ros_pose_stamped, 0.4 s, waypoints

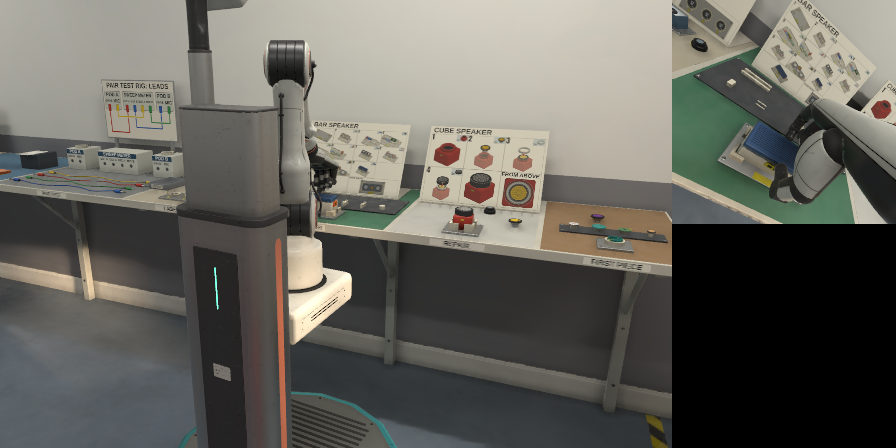R 505 198 54, 6 1 -100, 99 9 6, 30, tips 21 32 155, 23 103 160, 9 64 89, -14 61 79, -32 59 72. Base. Camera -1022 -698 493, 85 45 -29, 47 -88 0
pose: {position: {x: 0.5055, y: 0.1977, z: 0.0537}, orientation: {x: 0.675, y: 0.737, z: 0.025, w: 0.017}}
gripper: {position: 0.0295}
thumb: {thumb_x: 0.0212, thumb_y: 0.0324, thumb_z: 0.1547}
index: {index_x: 0.0227, index_y: 0.1028, index_z: 0.1595}
middle: {middle_x: 0.0091, middle_y: 0.0637, middle_z: 0.0891}
ring: {ring_x: -0.0144, ring_y: 0.0615, ring_z: 0.0792}
little: {little_x: -0.0318, little_y: 0.0594, little_z: 0.0718}
base: {forward: 0.0000, left: 0.0000, turn_left: 0.000}

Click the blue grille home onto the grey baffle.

pose: {position: {x: 0.5056, y: 0.1969, z: 0.0639}, orientation: {x: 0.675, y: 0.738, z: 0.020, w: 0.016}}
gripper: {position: 0.0145}
thumb: {thumb_x: 0.0236, thumb_y: 0.0410, thumb_z: 0.1556}
index: {index_x: 0.0236, index_y: 0.0930, index_z: 0.1581}
middle: {middle_x: 0.0091, middle_y: 0.0636, middle_z: 0.0900}
ring: {ring_x: -0.0146, ring_y: 0.0609, ring_z: 0.0797}
little: {little_x: -0.0313, little_y: 0.0594, little_z: 0.0716}
base: {forward: 0.0000, left: 0.0001, turn_left: 0.000}
